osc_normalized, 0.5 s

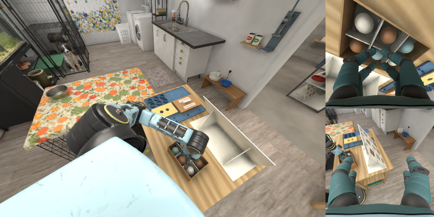R 476 -287 391, 47 73 -49, 84 -54 -2, 112, tips 19 -66 131, 19 66 131, -19 66 131, -19 -66 131. L 344 131 98, 15 7 -99, -38 92 1, 9, tips 19 10 131, 19 -15 132, -19 -15 131, -19 11 131. Base. Head 52 49. Camera 101 60 707, 41 52 -75, 78 -62 0

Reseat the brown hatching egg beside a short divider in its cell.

[0.000, 0.000, 0.000, 0.000, 0.000, 0.000, -1.00, 0.000, 0.000, 0.000, 0.000, 0.000, 0.000, 0.000, 0.000, 0.000, 0.000, 0.000, 0.000, 0.015, 0.069, -0.005, 0.086, -0.183, 0.369, 0.84, 0.000, 0.000, 0.000, 0.000, 0.000, 0.000, 0.000, 0.000, 0.000, 0.000, 0.000, 0.000, 0.000, 0.000, 0.000, 0.000, 0.000]
